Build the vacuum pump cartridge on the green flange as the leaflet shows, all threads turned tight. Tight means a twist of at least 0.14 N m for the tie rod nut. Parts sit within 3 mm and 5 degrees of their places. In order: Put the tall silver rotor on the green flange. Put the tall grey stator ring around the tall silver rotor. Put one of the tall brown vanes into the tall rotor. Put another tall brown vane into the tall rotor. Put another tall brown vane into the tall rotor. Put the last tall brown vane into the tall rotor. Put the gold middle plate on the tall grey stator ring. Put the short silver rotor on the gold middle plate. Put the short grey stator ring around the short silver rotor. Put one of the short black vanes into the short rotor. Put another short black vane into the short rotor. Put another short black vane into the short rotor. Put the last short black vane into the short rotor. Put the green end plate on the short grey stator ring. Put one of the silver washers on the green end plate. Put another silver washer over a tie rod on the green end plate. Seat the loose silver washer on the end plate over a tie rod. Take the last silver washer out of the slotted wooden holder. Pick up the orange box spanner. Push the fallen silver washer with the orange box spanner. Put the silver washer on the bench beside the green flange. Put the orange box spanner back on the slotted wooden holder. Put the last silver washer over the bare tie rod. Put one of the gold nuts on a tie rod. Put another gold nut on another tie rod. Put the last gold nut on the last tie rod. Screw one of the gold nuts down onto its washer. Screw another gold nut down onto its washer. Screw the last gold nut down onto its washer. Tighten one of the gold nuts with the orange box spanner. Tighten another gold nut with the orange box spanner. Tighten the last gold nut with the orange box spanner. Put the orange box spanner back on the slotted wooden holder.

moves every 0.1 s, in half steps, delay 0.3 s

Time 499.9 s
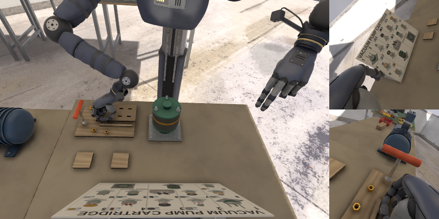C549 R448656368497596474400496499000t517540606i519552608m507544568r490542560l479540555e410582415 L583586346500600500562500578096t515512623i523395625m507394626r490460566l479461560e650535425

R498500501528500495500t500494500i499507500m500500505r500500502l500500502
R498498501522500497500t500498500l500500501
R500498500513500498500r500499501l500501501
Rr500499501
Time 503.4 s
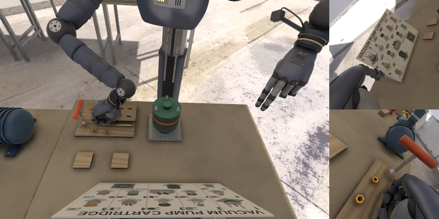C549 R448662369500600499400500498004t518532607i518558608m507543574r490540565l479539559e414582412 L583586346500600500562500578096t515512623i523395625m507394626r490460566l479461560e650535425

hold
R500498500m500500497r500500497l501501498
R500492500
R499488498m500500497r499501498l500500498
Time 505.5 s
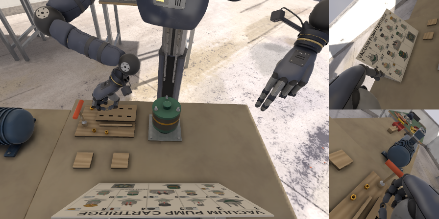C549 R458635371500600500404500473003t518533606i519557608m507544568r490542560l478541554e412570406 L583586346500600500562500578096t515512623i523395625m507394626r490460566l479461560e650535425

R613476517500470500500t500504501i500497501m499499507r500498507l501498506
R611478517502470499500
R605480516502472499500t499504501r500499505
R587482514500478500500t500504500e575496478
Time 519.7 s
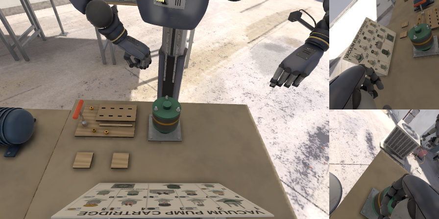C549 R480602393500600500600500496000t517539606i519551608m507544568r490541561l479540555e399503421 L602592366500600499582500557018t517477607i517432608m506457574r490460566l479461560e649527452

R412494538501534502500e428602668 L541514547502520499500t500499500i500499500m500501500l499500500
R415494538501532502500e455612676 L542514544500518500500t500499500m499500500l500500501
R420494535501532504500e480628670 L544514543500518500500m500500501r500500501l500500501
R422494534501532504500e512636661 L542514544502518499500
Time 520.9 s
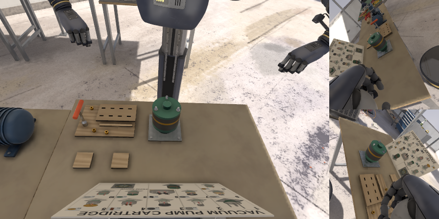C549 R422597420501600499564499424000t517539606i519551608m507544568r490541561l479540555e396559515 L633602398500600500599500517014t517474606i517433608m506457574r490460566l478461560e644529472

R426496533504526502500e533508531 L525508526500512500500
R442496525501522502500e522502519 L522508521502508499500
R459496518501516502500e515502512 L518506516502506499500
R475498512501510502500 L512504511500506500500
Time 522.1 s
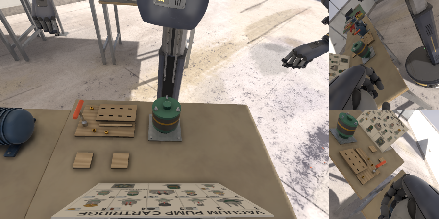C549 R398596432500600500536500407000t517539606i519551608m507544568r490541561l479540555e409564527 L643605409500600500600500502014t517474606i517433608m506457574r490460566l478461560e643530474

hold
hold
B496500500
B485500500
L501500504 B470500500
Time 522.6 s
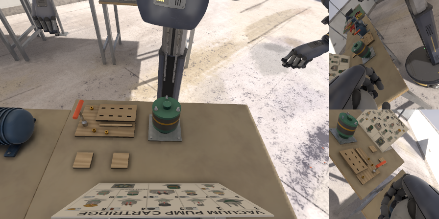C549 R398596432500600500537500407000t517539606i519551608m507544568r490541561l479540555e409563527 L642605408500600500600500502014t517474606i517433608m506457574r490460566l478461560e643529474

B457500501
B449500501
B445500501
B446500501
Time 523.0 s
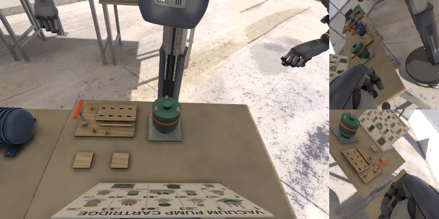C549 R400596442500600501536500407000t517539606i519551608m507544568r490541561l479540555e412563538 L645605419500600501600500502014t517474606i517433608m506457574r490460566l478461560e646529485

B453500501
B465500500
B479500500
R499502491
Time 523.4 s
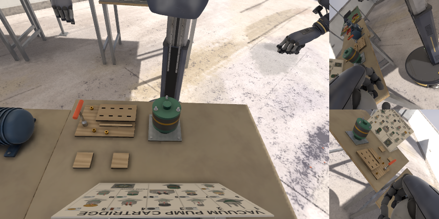C549 R406595464500600500537500407000t517539606i519551608m507544568r490541561l479540555e417563560 L650605441500600500600500502014t517474606i517433608m506457574r490460566l478461560e651529508

hold
hold
hold
hold
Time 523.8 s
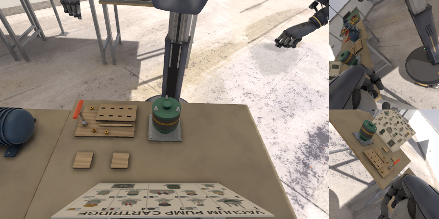C549 R408595471500600500537500407000t517539606i519551608m507544568r490541561l479540555e418564565 L652605448500600500600500503014t517474606i517433608m506457574r490460566l478461560e652529513

hold
hold
hold
hold
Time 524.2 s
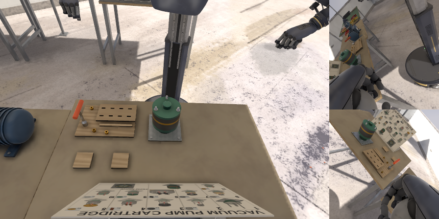C549 R408595471500600500537500407000t517539606i519551608m507544568r490541561l479540555e418563565 L652605448500600500600500502014t517474606i517433608m506457574r490460566l478461560e652529513

hold
hold
R501504502 L501504502
R500512500e500512500 L500512500e500512500
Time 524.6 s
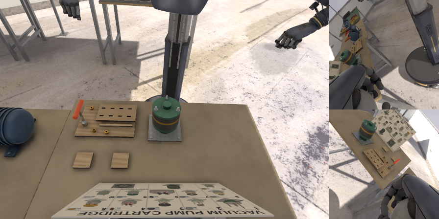C549 R407596470500600500537500407000t517539606i519551608m507544568r490541561l479540555e418563565 L652605447500600500600500502014t517474606i517433608m506457574r490460566l478461560e652529513

R499520498e500522500 L499520498e500522500
R499526498e500530500 L499526498e498528501
R500530500e500534500 L500530500e500532500
R501538502e500536500 L501536502e500538500
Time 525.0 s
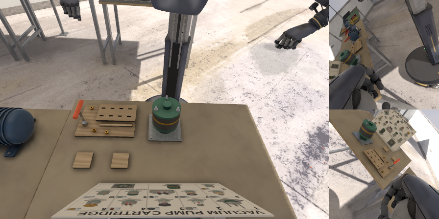C549 R408598470500600500537500407000t517539606i519551608m507544568r490541561l479540555e418566565 L652608448500600500600500502014t517474606i517433608m506457574r490460566l478461560e652532513

R500544500e501538502 L500544500e500540500
R500550500e501538502 L500550500e501542497
R500548500e501542502 L500550500e501544497
R500544500e500544500 L500544500e500544500
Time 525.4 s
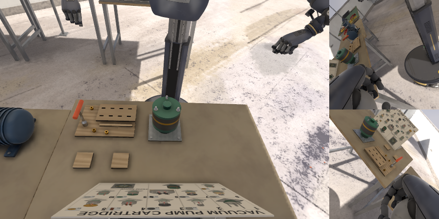C549 R408605470500600500537500407000t517539606i519551608m507544568r490541561l479540555e418574566 L652615448500600500600500502014t517474606i517433608m506457574r490460566l478461560e653540513

R500540500e500544500 L500540500e500542500
R500542500e500542500 L500542500e500542500
R500544500e500542500 L500542500e500542500
R500542500e500542500 L500542500e500542500
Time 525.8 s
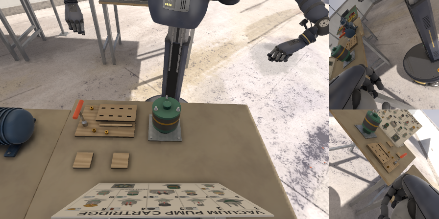C549 R408616470500600500537500407000t517539606i519551608m507544568r490541561l479540555e418583566 L652625448500600500600500502014t517474606i517433608m506457574r490460566l478461560e653549512

R500538500e500542500 L500538500e500542500
R500540500e500540500 L500540500e500540500
R500540500e500540500 L500540500e500540500
R500538500e500540500 L500538500e500540500
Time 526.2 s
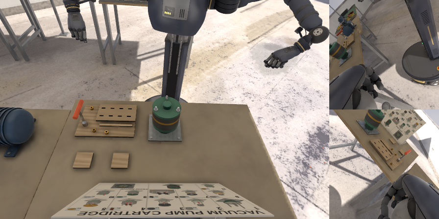C549 R408625470500600500537500407000t517539606i519551608m507544568r490541561l479540555e418592566 L652635448500600500600500502014t517474606i517433608m506457574r490460566l478461560e653559512

R500536500e500540500 L500536500e500538500
R500540500e501540502 L500540500e500540500
R500542500e501538502 L500542500e500540500
R500536500e500538500 L500536500e500538500
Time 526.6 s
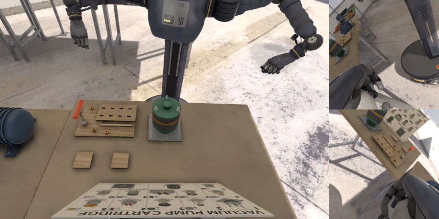C549 R408634470500600500537500407000t517539606i519551608m507544568r490541561l479540555e418601566 L652643448500600500600500502014t517474606i517433608m506457574r490460566l478461560e653568512

R500536500e500538500 L500536500e500536500
R500538500e500538500 L500538500e500538500
R500538500e500538500 L500538500e500538500
R500538500e500536500 L500538500e500538500
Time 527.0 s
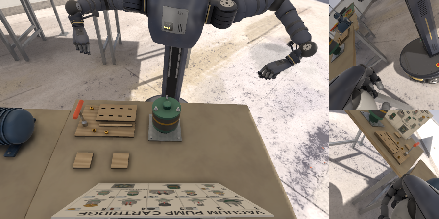C549 R408642470500600500537500407000t517539606i519551608m507544568r490541561l479540555e418610566 L652652448500600500600500502014t517474606i517433608m506457574r490460566l478461560e653576512

R500538500e500536500 L500538500e500536500
R498538501e500538500 L500538500e500536500
R498536501e500538500 L500536500e500538500
R500536500e500538500 L499536498e500538500
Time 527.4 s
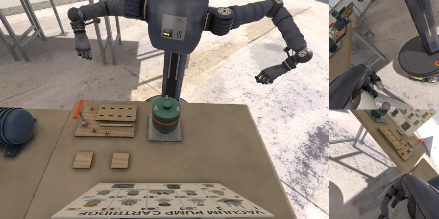C549 R408652470500600500537500407000t517539606i519551608m507544568r490541561l479540555e419618566 L652662448500600500600500502014t517474606i517433608m506457574r490460566l478461560e653584512

R502536499e500538500 L500536500e498538501
R500538500e500538500 L500538500e500538500
R500536500e500538500 L500536500e500538500
R500538500e500536500 L500538500e500538500
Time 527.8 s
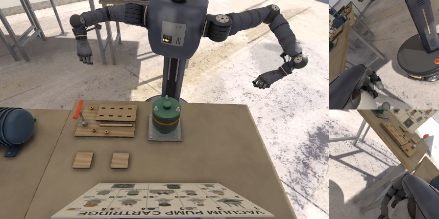C549 R407659470500600500537500407000t517539606i519551608m507544568r490541561l479540555e419626566 L652669448500600500600500502014t517474606i517433608m506457574r490460566l478461560e653593512

R500538500e500536500 L500538500e500536500
R500538500e500538500 L500538500e500536500
R500536500e500538500 L500536500e498538501
R500536500e500538500 L500536500e498538501
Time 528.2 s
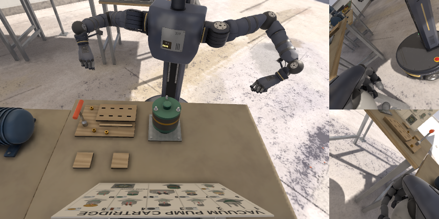C549 R408669470500600500537500407000t517539606i519551608m507544568r490541561l479540555e419635566 L652678448500600500600500502014t517474606i517433608m506457574r490460566l478461560e653601512

R500536500e500538500 L500536500e500538500
R500538500e500538500 L500536500e500536500
R500538500e500538500 L500538500e500538500
R500538500e500538500 L500538500e500538500
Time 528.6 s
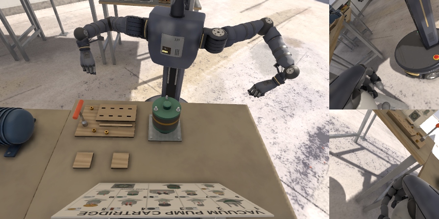C549 R408676470500600500537500407000t517539606i519551608m507544568r490541561l479540555e418643566 L652685448500600500600500502014t517474606i517433608m506457574r490460566l478461560e653610512

R500534500e500538500 L500534500e498536501
R500528500e497538499 L500528500e498534504
R500520500e497530499 L498520501e498528504
R500512500e499518498 L498512501e499518503
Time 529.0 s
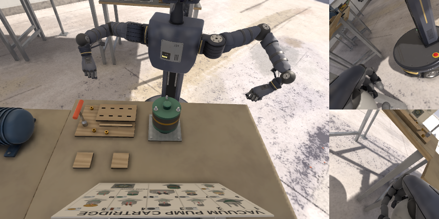C549 R408684470500600500537500407000t517539606i519551608m507544568r490541561l479540555e418652566 L652694448500600500600500502014t517474606i517433608m506457574r490460566l478461560e653618512

R500506500 L500506500
hold
hold
hold
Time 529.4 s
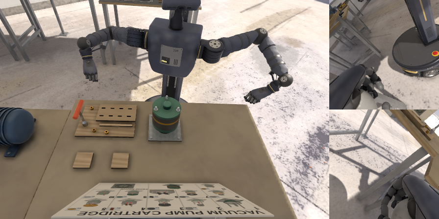C549 R408688470500600500537500407000t517539606i519551608m507544568r490541561l479540555e418656565 L651697448500600500600500502014t517474606i517433608m506457574r490460566l478461560e652622513

hold
Le500474490
Le501452477
Le501448473
Le499452474
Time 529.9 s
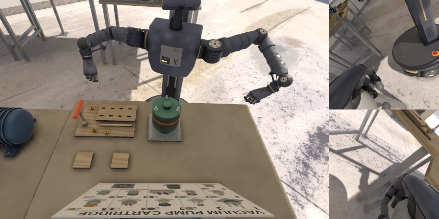C549 R408688470500600500537500407000t517539606i519551608m507544568r490541561l479540555e418656565 L652698448500600500600500502014t517474606i517433608m506457574r490460566l478461560e653620512

Le498454472
Le497456471
Le498458468
Le496460466
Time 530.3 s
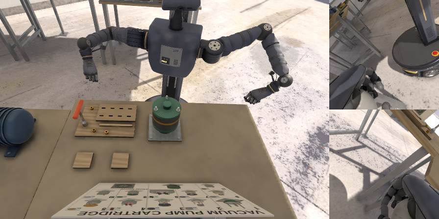C549 R408688470500600500537500407000t517539606i519551608m507544568r490541561l479540555e418656565 L652698448500600500600500502014t517474606i517433608m506457574r490460566l478461560e652609506

L497506507500504500500
L489520520500510500500
L480534535500516500500
L474546547500520500500
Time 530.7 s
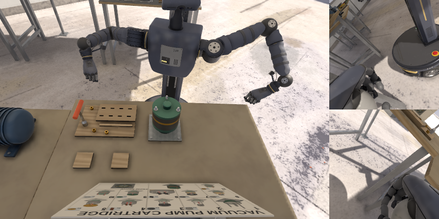C549 R408688470500600500537500407000t517539606i519551608m507544568r490541561l479540555e418656565 L651698448500600500600500501014t517474606i517433608m506457574r490460566l478461560e652601500

L469556555500526500500
L465562562500530500500
L463564566500532500500
L461566567500532500500e510512479
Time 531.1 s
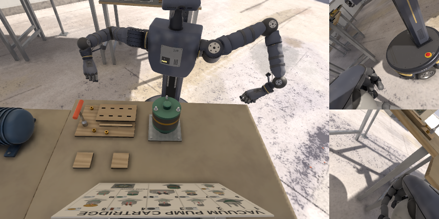C549 R408688470500600500537500407000t517539606i519551608m507544568r490541561l479540555e418656565 L647706456500600500599500489014t517474606i517433608m506457574r490460566l478461560e652603501

L460566566500532500500
L463566566500532500500
L462566565500530500500
L457566565500530500500e518532442
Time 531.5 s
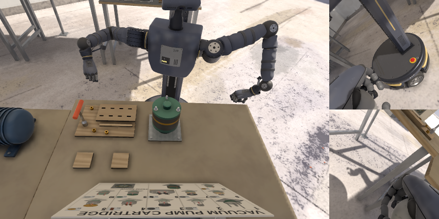C549 R408688470500600500537500407000t517539606i519551608m507544568r490541561l479540555e418656565 L637723473500600500593500462014t517474606i517433608m506457574r490460566l478461560e654606497

L456564564500532500500
L456564559503532501500
L455560555502528499500e511564410
L457556551500520500500e505566407
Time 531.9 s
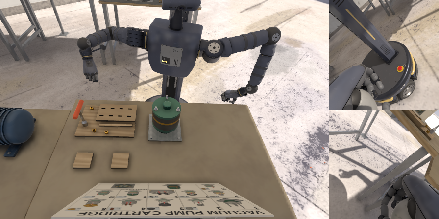C549 R408688470500600500537500407000t517539606i519551608m507544568r490541561l479540555e418656565 L628737487500600499581500441014t517474606i517433608m506457574r490460566l478461560e658614485

L458552545500514500500e494576412
L459552543500510500500
Rt500502499 L460546537500508500500
Re500498500 L467538530500508500500e486568466
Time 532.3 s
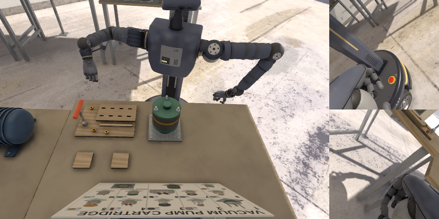C549 R408688470500600500537500407000t517539606i519551608m507544568r490541561l479540555e418656565 L619750498500600500570500428014t517474606i517433608m506457574r490460566l478461560e659629465

L469530526500506500500e488556486
L469530526500504500500
L463538527500506500500
L456544532500508500500
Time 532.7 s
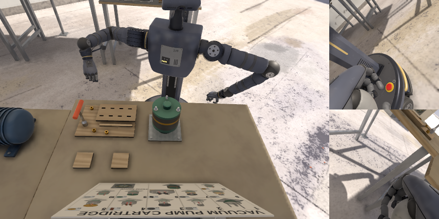C549 R408688470500600500537500407000t517539606i519551608m507544568r490541561l479540555e418656566 L611759506500600500565500424014t517474606i517433608m506457574r490460566l478461560e656645457

L453548537500510500500
L453550537500510500500
L451550535500510500500
L451550535500510500500
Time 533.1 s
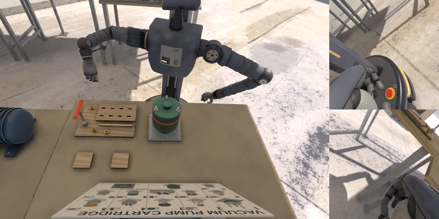C549 R408688470500600500537500407000t517539606i519551608m507544568r490541561l479540555e418656566 L603767511499600500562500421014t517474606i517433608m506457574r490460566l478461560e654659461

L453546534500508500500
L456542532502508499500
L466534525502506499500
L475524517500504500500
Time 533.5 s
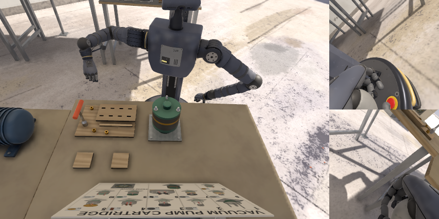C549 R408688470500600500537500407000t517539606i519551608m507544568r490541561l479540555e418656566 L592779519499600500556500417014t517474606i517433608m506457574r490460566l478461560e647675467

L488512511
L495504503500502500500
L500500500
L500498500
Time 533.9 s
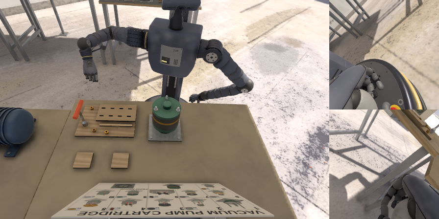C549 R408688470500600500537500407000t517539606i519551608m507544568r490541561l479540555e418656566 L585785524500600500553500415014t517474606i517433608m506457574r490460566l478461560e642683470

hold
hold
hold
R500496500 L500496500
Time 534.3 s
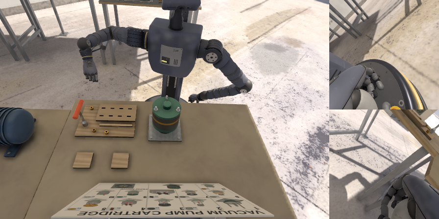C549 R408688470500600500537500407000t517539606i519551608m507544568r490541561l479540555e418656566 L585785525500600500552500415014t517474606i517433608m506457574r490460566l478461560e642683470

R500490500e499492498 L500490500e500490500
R500482500e500484500 L500482500e500482500
R500474500e500474500 L500476500e499474498
R500468500e500466500 L500468500e499466498
R500462500e500460500 L500460500e500460500
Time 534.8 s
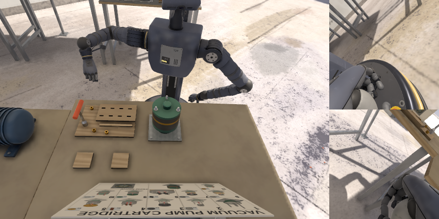C549 R408686470500600500537500407000t517539606i519551608m507544568r490541561l479540555e418654565 L585784525500600500552500415014t517474606i517433608m506457574r490460566l478461560e642680470

R500454500e499458498 L500454500e503456501
R500448500e497456499 L500448500e506452501
R500452500e497456499 L503452501e506454501
R500462500e500462500 L503462501e500460500
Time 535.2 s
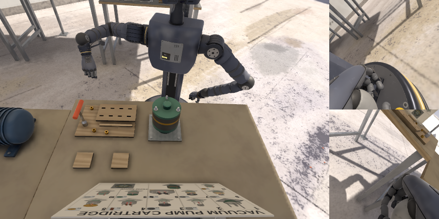C549 R407677470500600500537500407000t517539606i519551608m507544568r490541561l479540555e418645565 L585774525500600500552500415014t517474606i517433608m506457574r490460566l478461560e642672470

R500460500e500462500 L500462500e500460500
R500458500e500460500 L497458499e500460500
R500462500e500460500 L500462500e500462500
R500464500e500462500 L500464500e497464499
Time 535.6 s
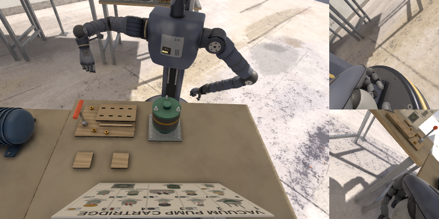C549 R407668470500600500537500407000t517539606i519551608m507544568r490541561l479540555e418636565 L585766525500600500552500415014t517474606i517433608m506457574r490460566l478461560e643662470

R500462500e500460500 L500462500e500460500
R500458500e500458500 L500458500e500458500
R500458500e500458500 L500458500e500458500
R500458500e500458500 L500458500e500458500
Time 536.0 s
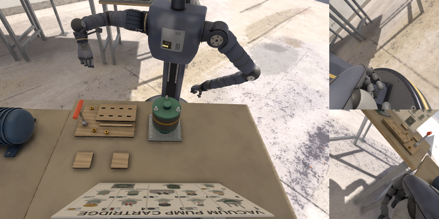C549 R407658470500600500537500407000t517539606i519551608m507544568r490541561l479540555e418628565 L585756524500600500552500415014t517474606i517433608m506457574r490460566l478461560e643654470

R500460500e500460500 L500460500e500460500
R500462500e500460500 L500462500e500462500
R500462500e500462500 L500462500e500462500
R500462500e500462500 L500462500e500462500
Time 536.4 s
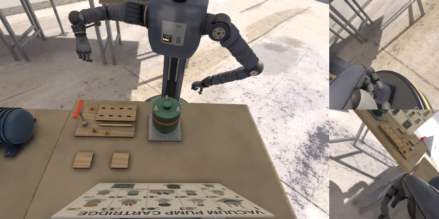C549 R407649470500600500537500407000t517539606i519551608m507544568r490541561l479540555e418618565 L585747525500600500552500415014t517474606i517433608m506457574r490460566l478461560e643644470

R500462500e500462500 L500462500e500462500
R500462500e500462500 L500462500e500462500
R500460500e500462500 L500460500e500460500
R500460500e500460500 L500462500e500460500
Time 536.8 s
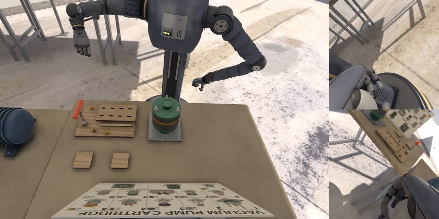C549 R407642470500600500537500407000t517539606i519551608m507544568r490541561l479540555e418610565 L585739525500600500552500415014t517474606i517433608m506457574r490460566l478461560e643636470

R500460500e500460500 L500460500e500460500
R502460499e500460500 L500460500e500460500
R502460499e500460500 L500460500e500460500
R500462500e500460500 L500460500e499460498
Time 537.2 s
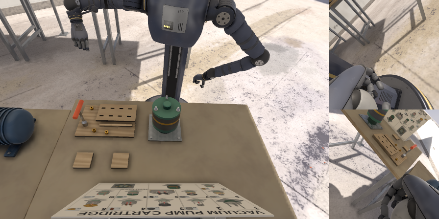C549 R407633470500600500537500407000t517539606i519551608m507544568r490541561l479540555e418601565 L585731524500600500552500415014t517474606i517433608m506457574r490460566l478461560e643627470

R500460500e501460502 L500460500e499460498
R500460500e500460500 L500460500e500460500
R500460500e500460500 L500462500e500462500
R500462500e500462500 L500462500e500462500
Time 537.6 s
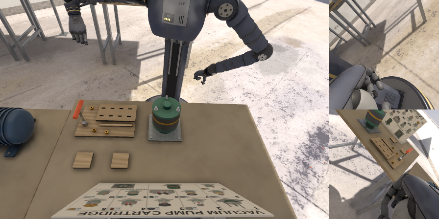C549 R407623470500600500537500407000t517539606i519551608m507544568r490541561l479540555e418592565 L585720524500600500552500415014t517474606i517433608m506457574r490460566l478461560e643618470

R500462500e500462500 L500462500e500460500
R500462500e501460502 L500462500e498460501
R500466500e503460501 L500466500e496464501
R500474500e504466502 L500474500e494470499
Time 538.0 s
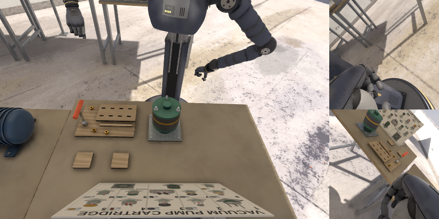C549 R408616470500600500537500407000t517539606i519551608m507544568r490541561l479540555e418584565 L585713524500600500552500415014t517474606i517433608m506457574r490460566l478461560e643610470

R500482500e503478501 L500482500e497480499
R500490500e500490500 L500488500e500490500
Le502496499
L500498500
